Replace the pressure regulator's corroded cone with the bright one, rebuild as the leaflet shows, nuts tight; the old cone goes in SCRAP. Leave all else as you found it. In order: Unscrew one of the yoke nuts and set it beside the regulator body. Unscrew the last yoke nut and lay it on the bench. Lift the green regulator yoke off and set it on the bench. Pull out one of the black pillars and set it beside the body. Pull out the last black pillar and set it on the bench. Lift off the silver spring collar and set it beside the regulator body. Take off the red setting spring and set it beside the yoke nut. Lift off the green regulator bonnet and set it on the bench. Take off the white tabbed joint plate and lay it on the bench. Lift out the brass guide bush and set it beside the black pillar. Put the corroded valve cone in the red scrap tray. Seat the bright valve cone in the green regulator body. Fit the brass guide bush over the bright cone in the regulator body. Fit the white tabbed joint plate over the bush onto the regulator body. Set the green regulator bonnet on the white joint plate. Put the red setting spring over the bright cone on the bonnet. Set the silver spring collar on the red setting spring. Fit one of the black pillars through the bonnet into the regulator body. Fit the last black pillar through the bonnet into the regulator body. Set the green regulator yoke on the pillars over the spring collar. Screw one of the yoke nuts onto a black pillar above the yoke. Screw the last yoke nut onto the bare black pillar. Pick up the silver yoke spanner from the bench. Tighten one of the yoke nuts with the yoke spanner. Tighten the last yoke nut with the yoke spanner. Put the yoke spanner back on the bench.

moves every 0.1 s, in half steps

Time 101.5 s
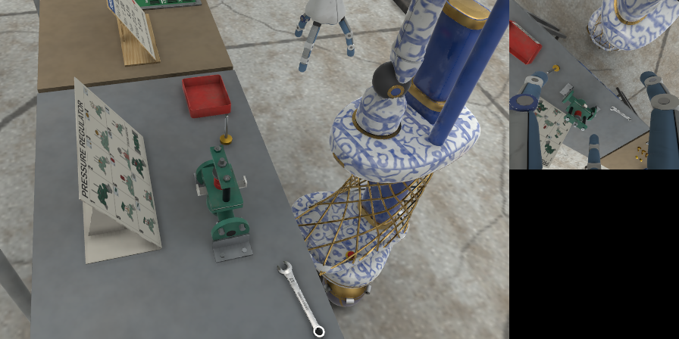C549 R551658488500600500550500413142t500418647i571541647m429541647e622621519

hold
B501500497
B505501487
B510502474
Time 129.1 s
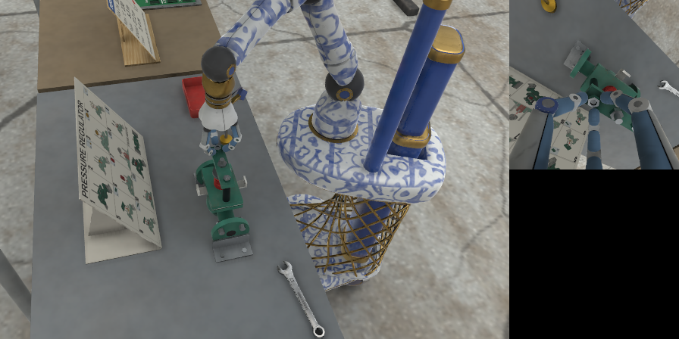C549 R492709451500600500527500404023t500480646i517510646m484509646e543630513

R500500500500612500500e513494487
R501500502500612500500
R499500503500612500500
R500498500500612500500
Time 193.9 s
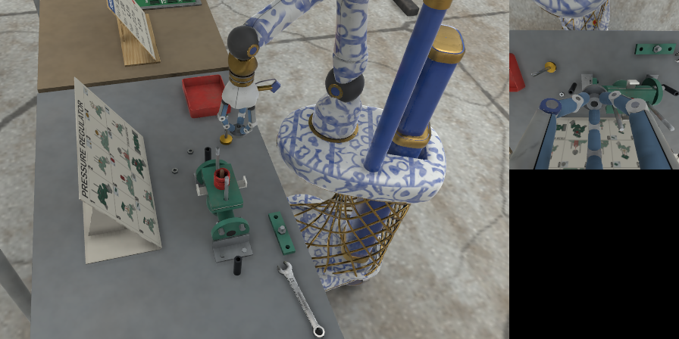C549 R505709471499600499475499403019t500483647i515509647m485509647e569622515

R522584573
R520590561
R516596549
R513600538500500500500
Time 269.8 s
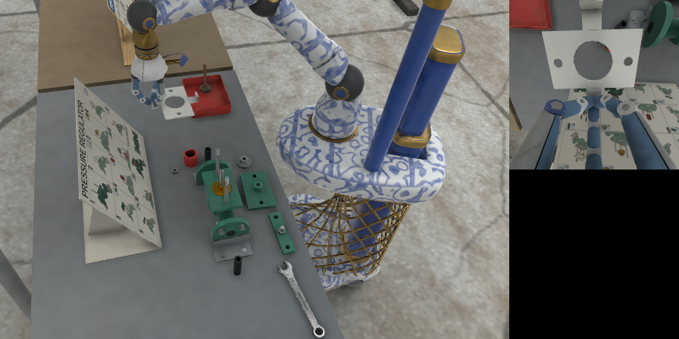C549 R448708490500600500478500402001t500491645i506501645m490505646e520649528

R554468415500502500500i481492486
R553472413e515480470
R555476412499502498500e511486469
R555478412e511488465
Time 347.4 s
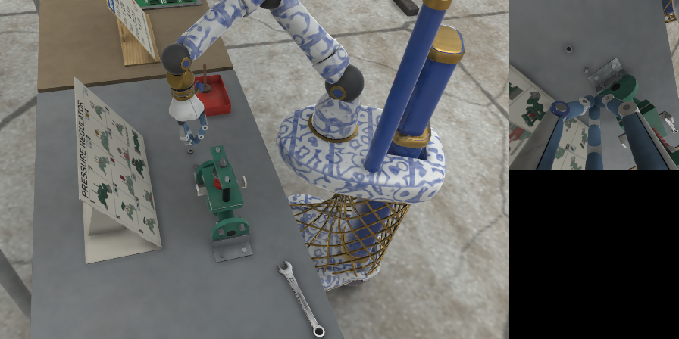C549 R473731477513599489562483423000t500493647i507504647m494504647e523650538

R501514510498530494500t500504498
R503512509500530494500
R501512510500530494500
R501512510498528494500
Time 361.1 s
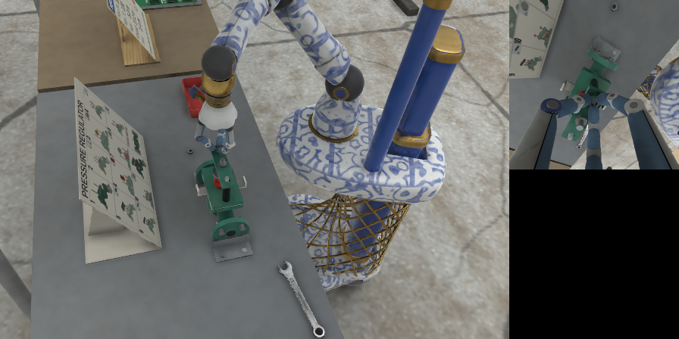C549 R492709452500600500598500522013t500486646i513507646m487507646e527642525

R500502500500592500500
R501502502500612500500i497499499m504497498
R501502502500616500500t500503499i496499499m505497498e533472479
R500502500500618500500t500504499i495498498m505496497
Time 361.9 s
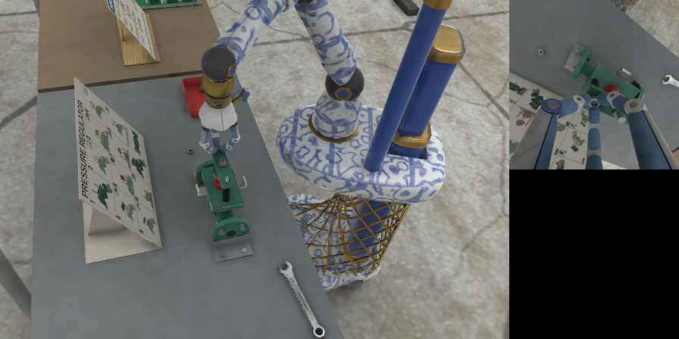C549 R492709452500600500518500402013t500486646i513507646m487507646e541632515

R501502502498616501500e520490483
R500502500500616500500
R498502501499618498500
R500502500500618500500
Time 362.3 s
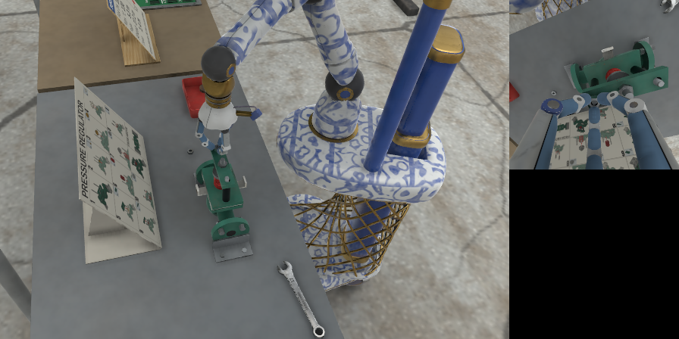C549 R492709452500600500437500422013t500486646i513507646m488507646e545630511

R501502502500616500500
R501502502500616500500
R500502500500616500500
R500502500500616500500i494499497m504495497
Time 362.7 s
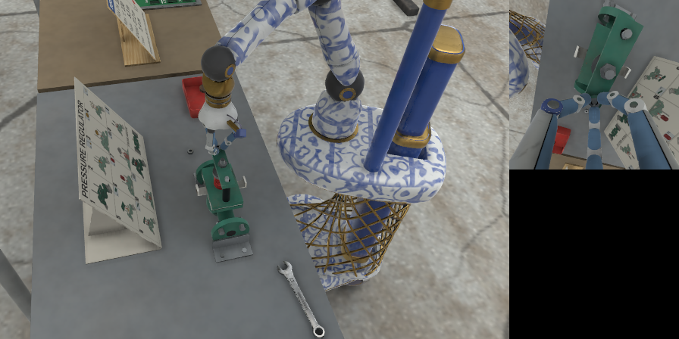C549 R492709452500600500400500497013t500486646i514506646m488507646e548628508

R498502501500616500500
R499502503500616500500
R499502503500616500500
R501502502500618500500
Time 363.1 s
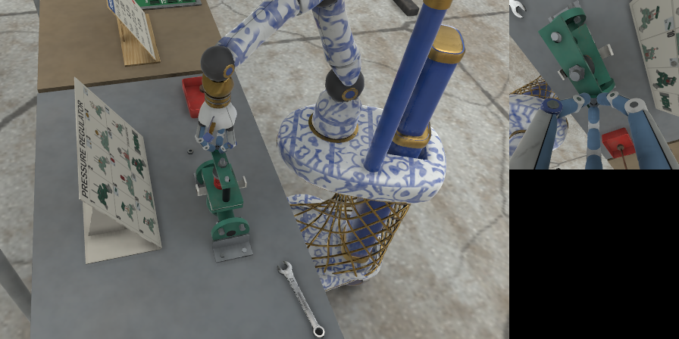C549 R492709452500600500432500574013t500485647i513506645m488506646e551628505

R500500500500618500500e504500494
R500500500500616500500
R499502503500616500500
R501502502500616500500t500505498i496499499m505497498
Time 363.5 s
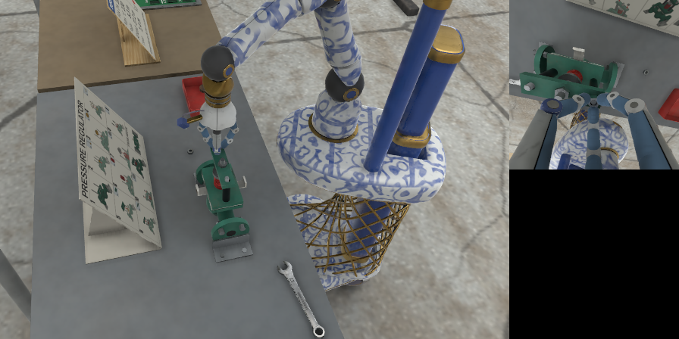C549 R492709452500600500512500599013t500485647i512507645m487506646e552627504

R500500500500608500500
R498500501502570499500
hold
R499502503500504500500
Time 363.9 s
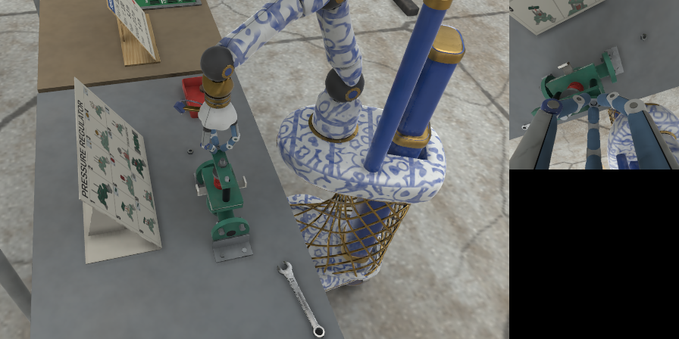C549 R492709452500600500560500580013t500485646i512507645m487507646e553627502

hold
hold
R500500500500500500500i498498499
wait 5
R500500500
hold
Ri498497499
R501500502500498500500t500502499i499499500m503499499
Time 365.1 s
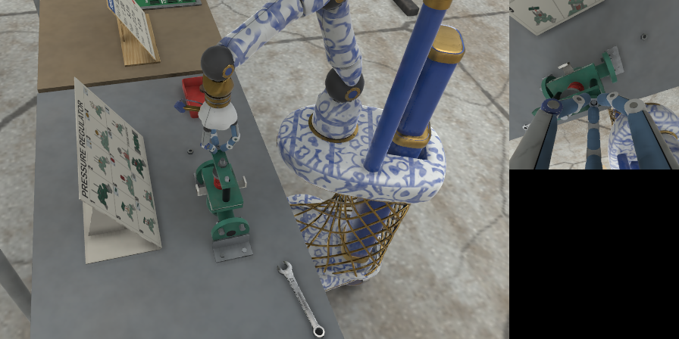C549 R492709451500600500560500580013t500485646i512507646m487506646e553627502

R499500503500492500500t500499500i499500500m499500500
R499500503500462500500i501501500
R498502501500418500500t500499500i502501500m498501500
R500502500500388500500t500498500i503501500
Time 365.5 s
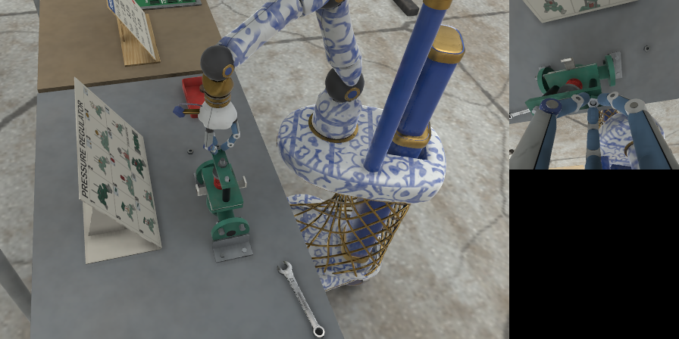C549 R492709452500600500534500594016t500483647i513508646m485507647e553627503

R500500500500380500500t500497500i503502500m498502500
R503500501500380500500
R500500500500380500500i501500500
R500500500500378500500i501500500m499501500
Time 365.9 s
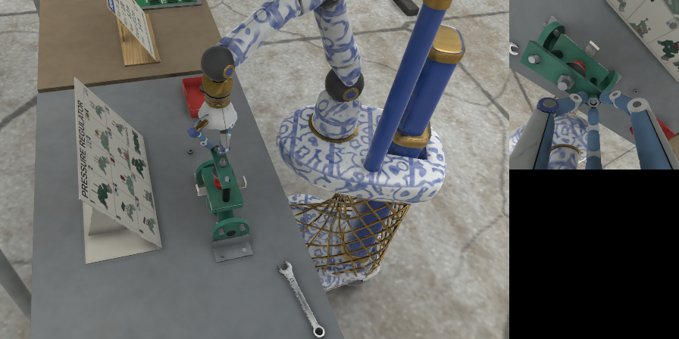C549 R492709452500600500449500586022t500481647i516509646m483508647e551628504

R500500500500378500500
R500498500500380500500i501501501m500501500
R500498500500380500500e487504517
R500500500500378500500m500501500
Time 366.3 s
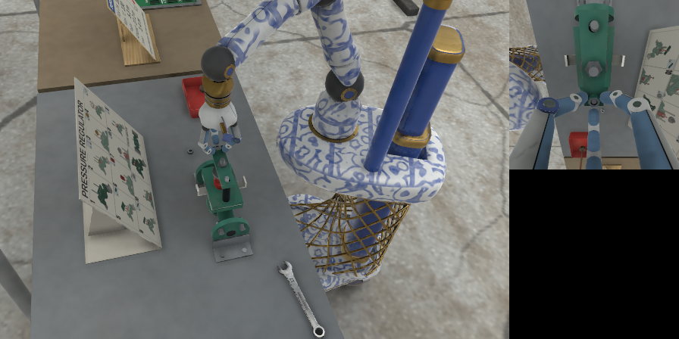C549 R492709452500600500401500514023t500481647i517510647m483509647e549628507

R500500500500378500500
R500500500500380500500
R500500500500380500500
R500500500500380500500
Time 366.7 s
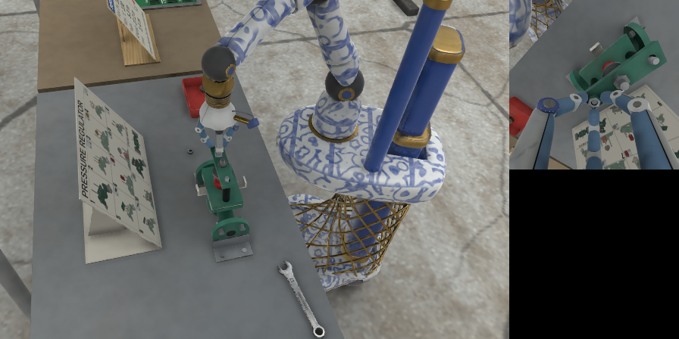C549 R492709452500600500427500432024t500481647i517510647m483510647e547629510

R500500500502380499500e477510520
R500500500502378499500
R500500500500378500500
R500498500500380500500
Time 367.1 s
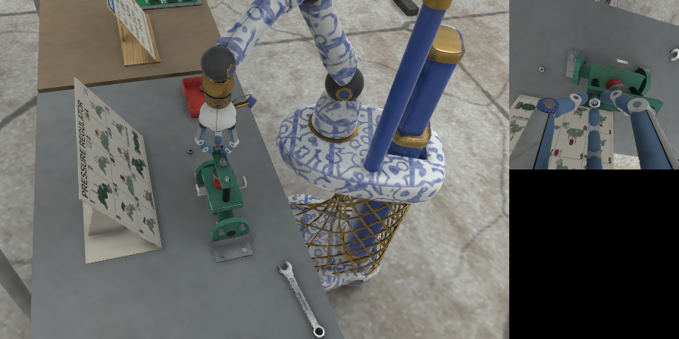C549 R492709452500600500508500400024t500481647i517510647m483510647e542631514

R500498500500380500500
R500500500500380500500e467520528
R502500499500380500500
R500500500500378500500
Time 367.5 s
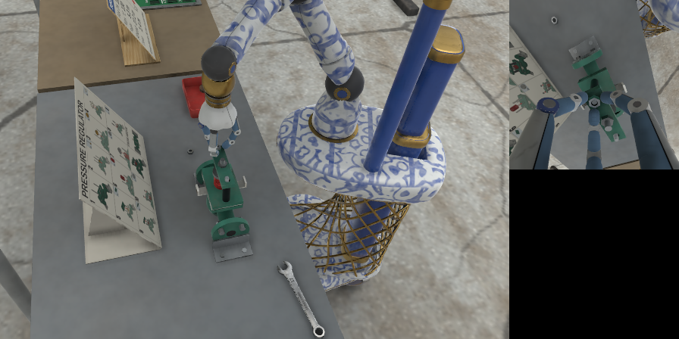C549 R492709452500600500582500443024t500481647i517510647m483510647e536635520

R500498500500380500500
R500498500501410502500
R500500500501458502500
hold
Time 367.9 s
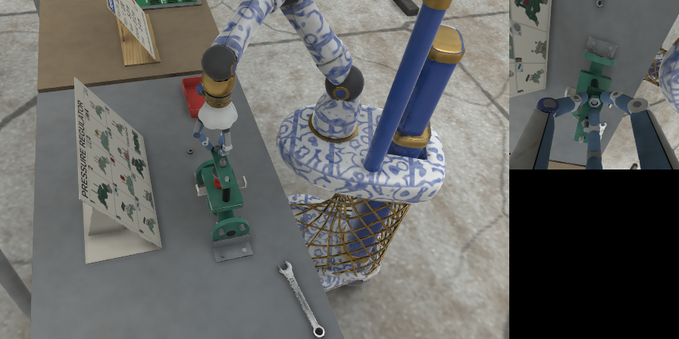C549 R491709452500600500600500502024t500481647i517510647m483510647e531639523

hold
hold
R500500500500504500500t500504500i497498500m503498500
R500502500500516500500t500506500i495497500m504497500
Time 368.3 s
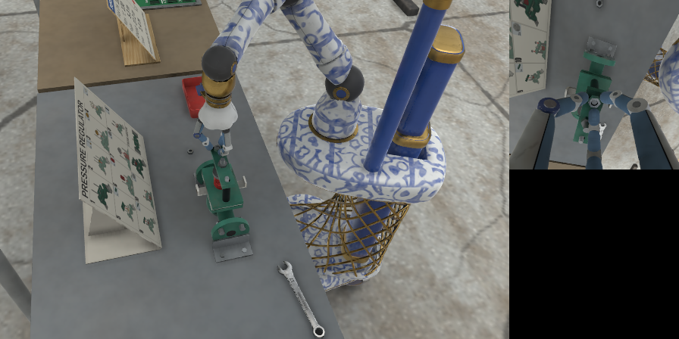C549 R491710452500600500600500500020t500482647i516509647m484509647e531639523

R501502502499556498500t500506500m504497500
R503502501499596498500t500506500i495497500m505497500e523480482
R502500499500616500500t500501500i495497500m501500500
R500500500500620500500t500505497i495498497m504498497
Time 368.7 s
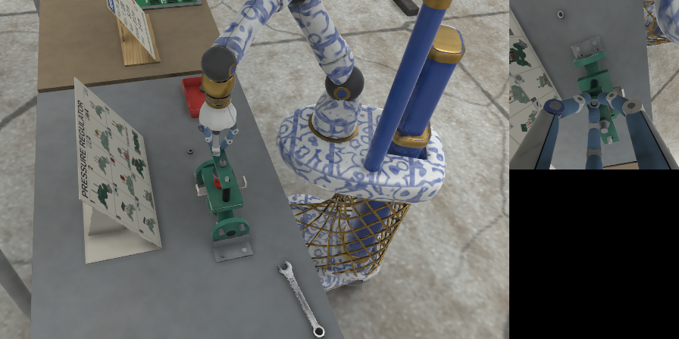C549 R492710452500600500577500436015t500485648i513507648m486508648e535635520

R500502500500620500500t500507496i493496495m507496495
R500502500500620500500i493497495m507495496
R500500500500622500500t500506497
R500498500500622500500m505495498e520490483
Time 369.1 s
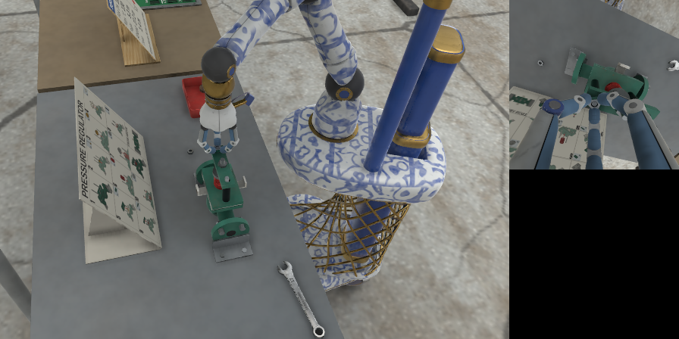C549 R492710452500600500498500400013t500486647i513507647m487508646e542631514

R500498500500620500500
R498500501500620500500
R498498501500620500500
R498498501500622500500
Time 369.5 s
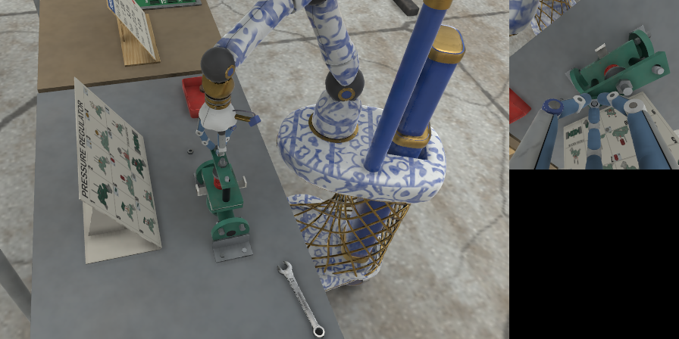C549 R492710452501600500422501438013t500486647i513507647m487507647e546629510

R499500503500622500500
R499500503501620502500
R499498503501620502500
R499498503500620500500
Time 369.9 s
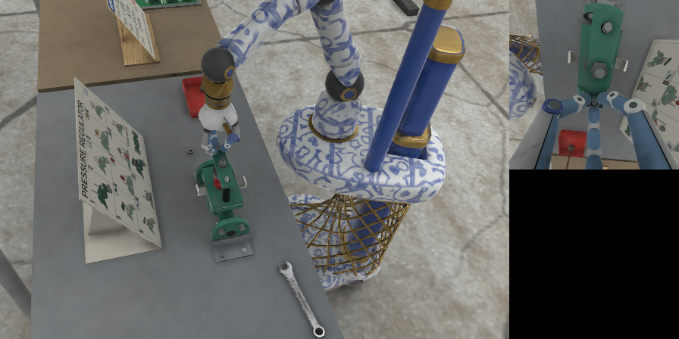C549 R492710451500600500402500522013t500486647i513507647m487507647e549628506

R499500503498622501500
R499498503500622500500
R501498502500620500500
R501500502500620500500
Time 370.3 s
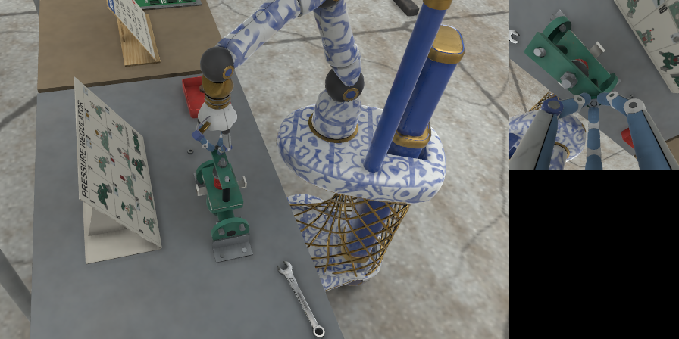C549 R492710451500600500456500590013t500485647i513507646m487507647e551627504

R501498502500620500500e505500496
R499498503502620499500
R499498503502622499500
R501498502500614500500
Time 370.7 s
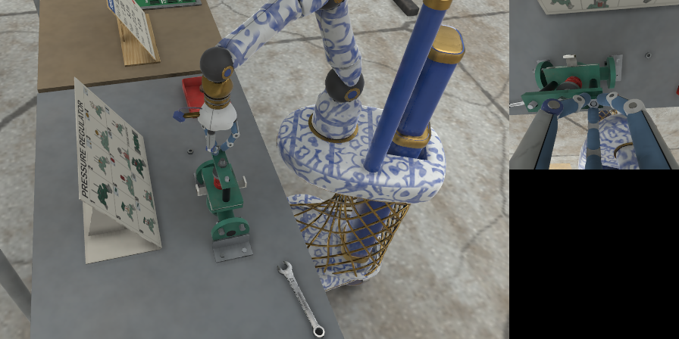C549 R492710452501600500542500591013t500485647i512507646m486507647e552627503

R501498502501572502500i495497498m506497497
hold
R501498502500504500500
Rt500506498i496498498m505497497
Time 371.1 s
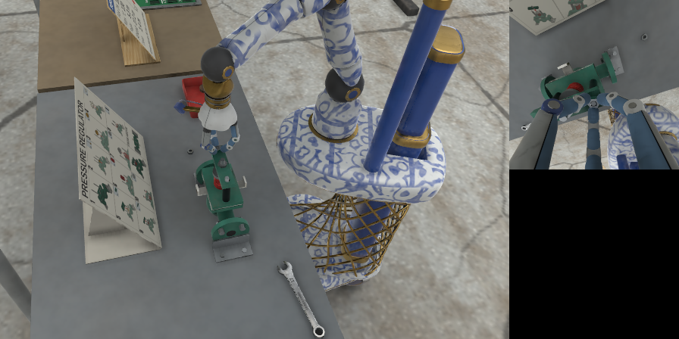C549 R492710452500600500560500580013t500485647i512507646m486507647e553627502

Ri495497498m506497497
Rt500505498i496498499m505498498
R501498502500496500500t500502499i499499499m502499499
R501496502500484500500t500499500i501500500m499500500
R501496502500448500500i501501500m499501500
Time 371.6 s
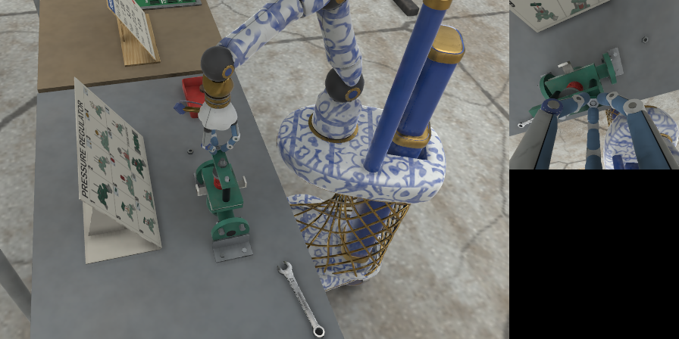C549 R492709452500600500552500585016t500484648i513507647m485507647e553627502

R500498500500410500500t500498499i502501500m498501500
R500500500500392500500t500498499i503502500m498502500
R500500500500388500500t500496499i504502500m496502500
R501500502500388500500m498502500
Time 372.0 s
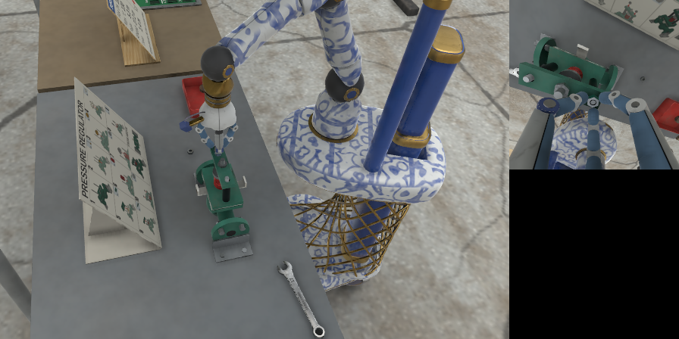C549 R492709452500600500477500597023t500480647i516509647m482509647e552627503

R500500500500388500500
R500500500500388500500i501501500
R500500500500388500500t500501500e488502515
R502500499500388500500
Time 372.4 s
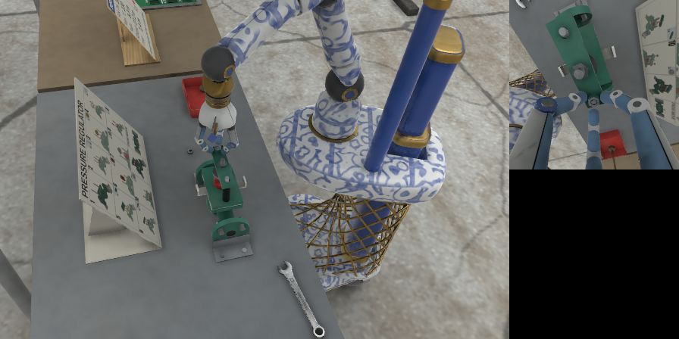C549 R492709452500600500413500549025t500479647i517510647m482510647e551628505

R500498500500388500500m501500500
R500498500500388500500
R500500500500388500500
R500500500500388500500
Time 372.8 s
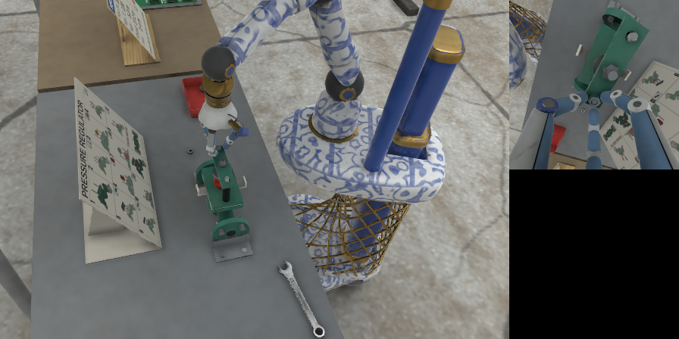C549 R492709452500600500405500469024t500480647i517510647m483510647e549628508

R500500500502388499500e482506516
R500500500502388499500
R500500500500388500500
R500500500500388500500
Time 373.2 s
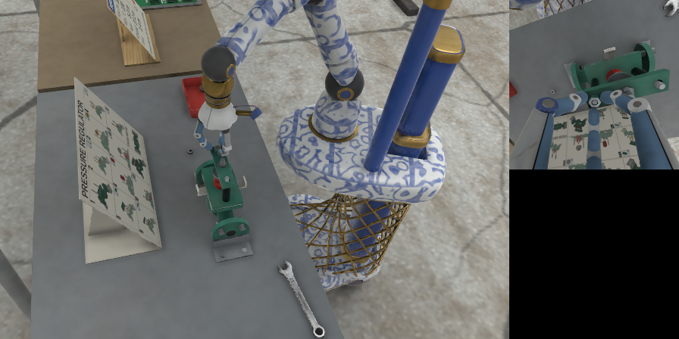C549 R492709452500600500459500409024t500480647i517510647m483510647e545629511

R500498500500388500500
R500500500500388500500
R500500500500388500500e474514523
R500500500502388499500
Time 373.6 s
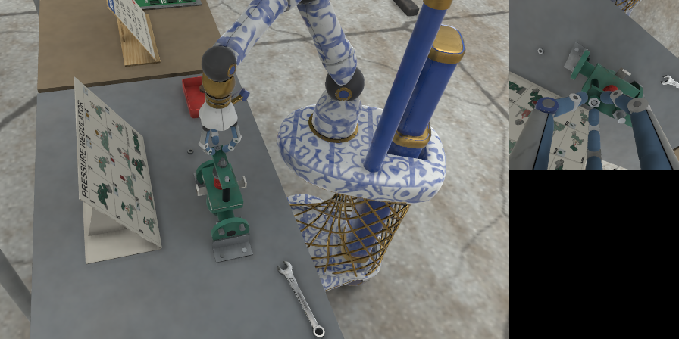C549 R492709452500600500539500408024t500480647i517510647m483510647e541631515

R500498500500388500500
R502498499500388500500
R500500500500388500500
R500500500500388500500
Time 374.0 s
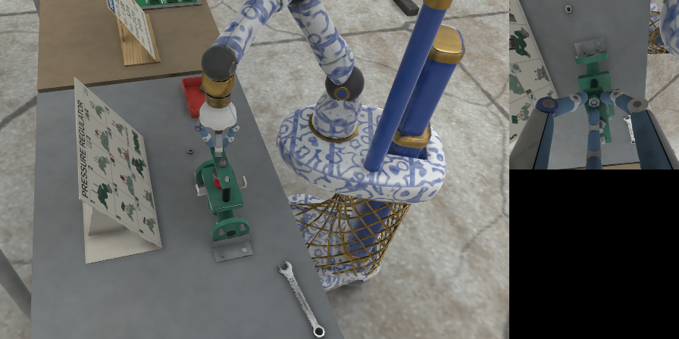C549 R492709452500600500594500467024t500480647i517510647m483510647e535635520

R500500500500396500500e466528524
R501498502500434500500
R500500500500476500500
hold
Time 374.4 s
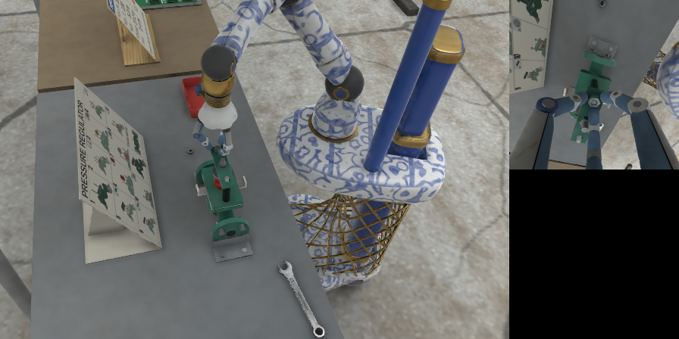C549 R492709452500600500600500506024t500480647i517510647m483510647e530639523

hold
R500498500500500500500
hold
R500500500
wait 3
